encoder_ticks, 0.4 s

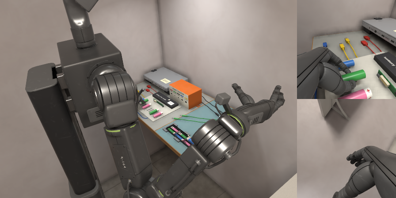R joints -5 20 55 137 82 -65 73, 394 -365 502, 61 78 13, 79 -60 -9, 81, tips 13 -10 103, 18 89 104, 3 90 105, -11 90 102, -24 88 86. L joints -28 19 7 103 -32 -58 135, 343 453 39, 63 12 -77, 19 -98 0, 6, tips 12 -25 104, 13 -51 105, 5 -37 56, -8 -33 51, -18 -33 45. Torso joints 866. Base. Camera -10 -726 805, 27 81 -52, 92 -38 -12
1994,2274,2675,3602,2979,1305,2877,81,13,-10,103,18,89,104,3,90,105,-11,90,102,-24,88,86,1735,2266,2126,3225,1679,1393,3580,6,12,-25,104,13,-51,105,5,-37,56,-8,-33,51,-18,-33,45,866,0,0,2048

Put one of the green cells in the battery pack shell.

1994,2274,2675,3602,2979,1305,2876,81,13,-10,103,18,89,104,3,90,105,-11,90,102,-24,88,86,1698,2286,2049,3352,1678,1370,3498,0,14,-36,101,15,-40,101,5,-37,54,-8,-34,48,-18,-34,43,866,0,0,2048
